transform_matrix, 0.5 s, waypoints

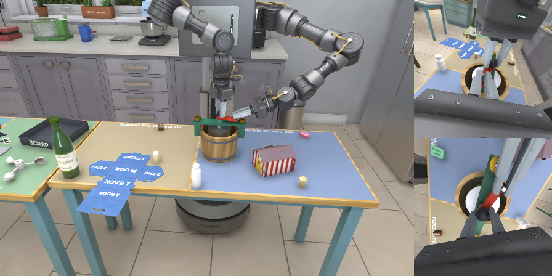R 438 58 205, 0 -1 -100, 85 53 0, 28. L 452 124 206, 13 -93 -34, -99 -14 0, 9. Base. Camera 1457 124 702, -85 -10 -52, -12 99 1
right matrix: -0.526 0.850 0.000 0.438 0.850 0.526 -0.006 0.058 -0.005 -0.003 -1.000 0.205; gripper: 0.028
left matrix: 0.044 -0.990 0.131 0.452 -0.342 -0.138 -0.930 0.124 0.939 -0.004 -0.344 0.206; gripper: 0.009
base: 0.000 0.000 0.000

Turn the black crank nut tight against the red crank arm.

right matrix: -0.176 0.984 0.000 0.438 0.984 0.176 -0.006 0.058 -0.006 -0.001 -1.000 0.205; gripper: 0.000
left matrix: 0.042 -0.992 0.120 0.450 -0.342 -0.127 -0.931 0.124 0.939 -0.001 -0.345 0.206
base: 0.000 0.000 0.001
